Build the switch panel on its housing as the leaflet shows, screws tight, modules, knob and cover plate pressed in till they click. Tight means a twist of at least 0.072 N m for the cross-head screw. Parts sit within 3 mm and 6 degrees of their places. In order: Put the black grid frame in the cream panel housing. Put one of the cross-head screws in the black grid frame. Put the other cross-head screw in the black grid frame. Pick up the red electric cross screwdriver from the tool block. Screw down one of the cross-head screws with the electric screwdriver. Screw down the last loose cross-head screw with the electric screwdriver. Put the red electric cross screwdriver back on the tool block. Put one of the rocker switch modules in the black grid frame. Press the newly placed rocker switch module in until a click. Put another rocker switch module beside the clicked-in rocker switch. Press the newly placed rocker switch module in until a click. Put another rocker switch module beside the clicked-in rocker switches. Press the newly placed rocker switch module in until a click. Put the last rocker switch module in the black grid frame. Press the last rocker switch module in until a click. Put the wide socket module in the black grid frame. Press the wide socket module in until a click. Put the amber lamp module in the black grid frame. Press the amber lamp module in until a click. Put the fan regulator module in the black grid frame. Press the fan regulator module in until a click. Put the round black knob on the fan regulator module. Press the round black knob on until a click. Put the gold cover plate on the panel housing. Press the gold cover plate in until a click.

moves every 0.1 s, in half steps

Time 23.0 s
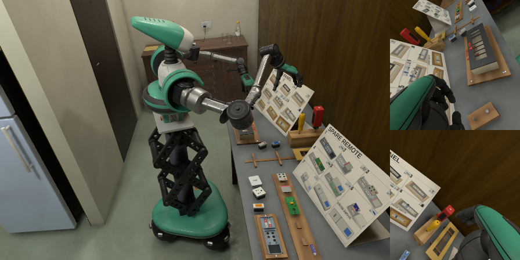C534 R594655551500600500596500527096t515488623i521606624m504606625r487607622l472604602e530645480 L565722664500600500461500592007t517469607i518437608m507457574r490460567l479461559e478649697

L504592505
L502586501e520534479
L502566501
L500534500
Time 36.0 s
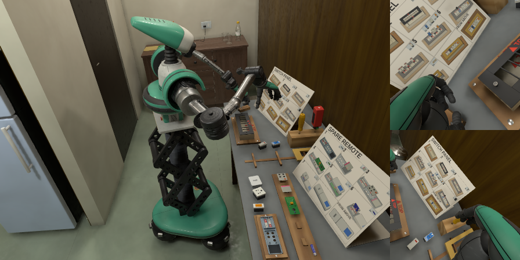C534 R569670545500600500577500564096t515488623i521606624m504606625r487607622l472604602e504639460 L555731653496600500402497521008t518469606i518437608m507457574r490459565l479461559e471643701

L508526578501520491500
L503536552500512496500
L501540524501506498500
L500528504
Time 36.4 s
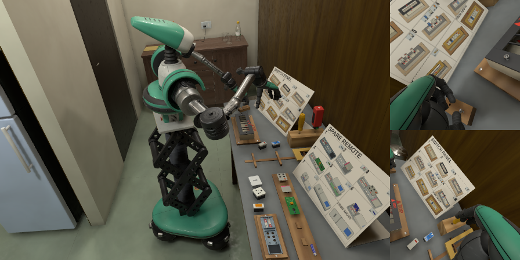C534 R569670545500600500577500564096t515488623i521606624m504606625r487607622l472604602e504639460 L556739661499600500404499529008t518469606i518437608m507457574r490459565l479461559e469644702

L500510500
hold
hold
L502508501497500501500
L503518502494500501500
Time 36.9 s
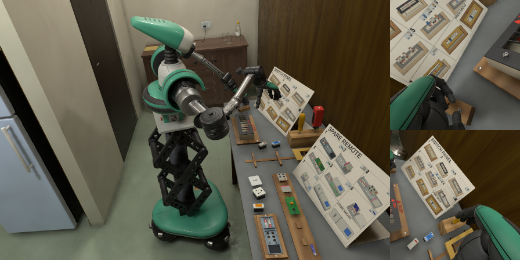C534 R569670545500600500577500564096t515488623i521606624m504606625r487607622l472604602e505639460 L556739661499600500404500529008t518469606i518437608m507457574r490459565l479461559e470645701

L503524502494500501500
L503522502
L500514500497500501500
L500506500
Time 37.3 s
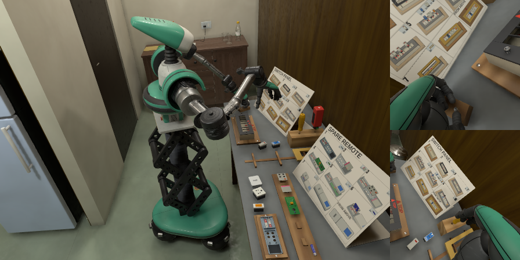C534 R569670545500600500577500564096t515488623i521606624m504606625r487607622l472604602e505639460 L557744662499600497404500529008t518469606i518437608m507457574r490459565l479461559e472646700

hold
hold
L500498500t500497500i500503500
Lt500495500i500505500
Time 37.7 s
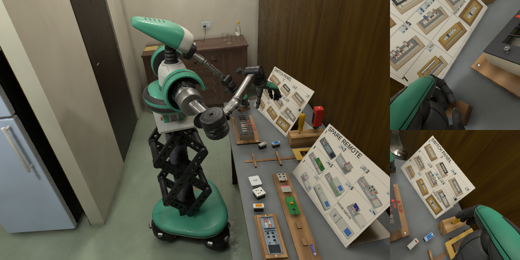C534 R569670545500600500577500564096t515488623i521606624m504606625r487607622l472604602e505639460 L557744662499600496404500529005t518468606i518439608m507457574r490459565l479461559e472646700

Li500505500
Li501505500
Lt500498500i501505500
Li501505500
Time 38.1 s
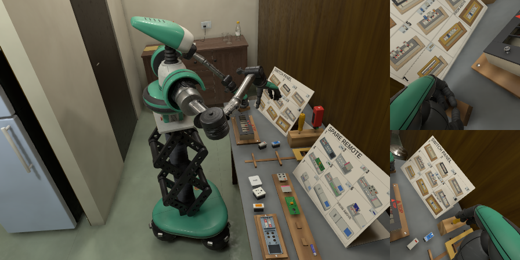C534 R569670545500600500577500564096t515488623i521606624m504606625r487607622l472604602e505639460 L557744662499600496404500529000t518464607i519445608m507457574r490459565l479461559e472646700

Lt500502500i500501500
Lt500499498i500502498
Lt500497498i500503498m500500497r500500497l500500497
Lt500496498i500504498
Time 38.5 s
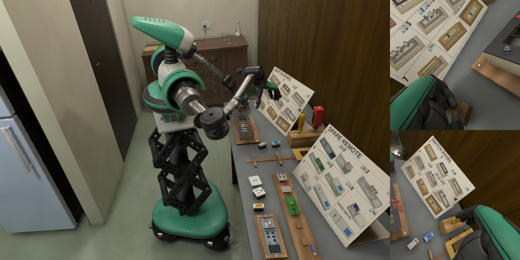C534 R569670545500600500577500564096t515488623i521606624m504606625r487607622l472604602e505639460 L557744662499600496404500529000t518465606i519446608m507456572r490459564l479461557e472646700

Li501504498m500500497r500500497
Lm500500497r500500497l501499498
Lm500500497l501499498
Lm500500497r500500497l500499498
